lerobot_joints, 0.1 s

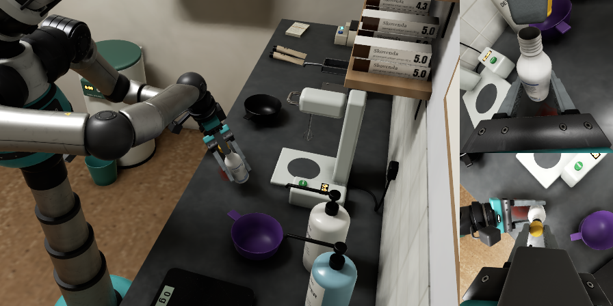R joints 89 -6 -99 78 -101 62 -132, 409 211 187, 22 31 -93, 66 -75 -9, 27. L joints -7 35 3 99 72 -46 110, 447 242 72, 69 -47 -55, -70 -62 -36, 45. Torso joints 407. Camera 714 -660 939, -24 73 -64, 95 31 0
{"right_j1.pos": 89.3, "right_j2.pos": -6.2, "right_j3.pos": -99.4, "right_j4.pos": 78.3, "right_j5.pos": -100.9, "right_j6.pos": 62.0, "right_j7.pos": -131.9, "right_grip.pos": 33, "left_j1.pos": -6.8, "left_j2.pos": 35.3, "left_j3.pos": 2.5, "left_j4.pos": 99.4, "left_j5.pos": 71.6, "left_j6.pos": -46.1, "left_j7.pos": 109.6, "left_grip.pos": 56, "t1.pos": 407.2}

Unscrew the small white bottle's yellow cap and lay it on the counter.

{"right_j1.pos": 89.6, "right_j2.pos": -2.5, "right_j3.pos": -100.1, "right_j4.pos": 83.0, "right_j5.pos": -99.2, "right_j6.pos": 64.4, "right_j7.pos": -131.6, "right_grip.pos": 0, "left_j1.pos": -6.9, "left_j2.pos": 35.3, "left_j3.pos": 2.5, "left_j4.pos": 99.5, "left_j5.pos": 71.5, "left_j6.pos": -46.1, "left_j7.pos": 109.7, "left_grip.pos": 44, "t1.pos": 407.2}
